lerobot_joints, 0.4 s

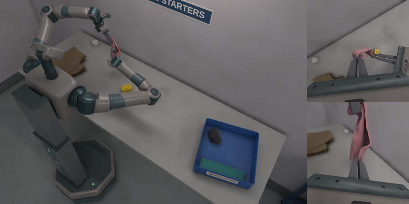R joints 68 32 -68 127 -134 71 -136, 605 24 265, 54 56 -62, 72 -69 0, 4. L joints 113 33 -91 103 97 -84 49, 640 110 402, 30 -12 -94, -38 -93 0, 6. Torso joints 758. Base. Camera -426 -1042 1565, 52 35 -78, 59 -81 2
{"right_j1.pos": 68.3, "right_j2.pos": 32.1, "right_j3.pos": -67.9, "right_j4.pos": 127.1, "right_j5.pos": -134.4, "right_j6.pos": 70.6, "right_j7.pos": -136.1, "right_grip.pos": 3, "left_j1.pos": 112.8, "left_j2.pos": 33.1, "left_j3.pos": -91.3, "left_j4.pos": 103.0, "left_j5.pos": 96.6, "left_j6.pos": -83.7, "left_j7.pos": 48.6, "left_grip.pos": 5, "t1.pos": 758.3, "forward.pos": 0.0, "left.pos": 0.0, "turn_left.pos": 0.0}

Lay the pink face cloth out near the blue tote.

{"right_j1.pos": 71.3, "right_j2.pos": 34.0, "right_j3.pos": -67.7, "right_j4.pos": 127.2, "right_j5.pos": -126.6, "right_j6.pos": 72.1, "right_j7.pos": -138.8, "right_grip.pos": 5, "left_j1.pos": 110.4, "left_j2.pos": 34.2, "left_j3.pos": -89.3, "left_j4.pos": 100.5, "left_j5.pos": 100.3, "left_j6.pos": -82.6, "left_j7.pos": 27.9, "left_grip.pos": 0, "t1.pos": 758.6, "forward.pos": 0.0, "left.pos": 0.1, "turn_left.pos": 0.0}
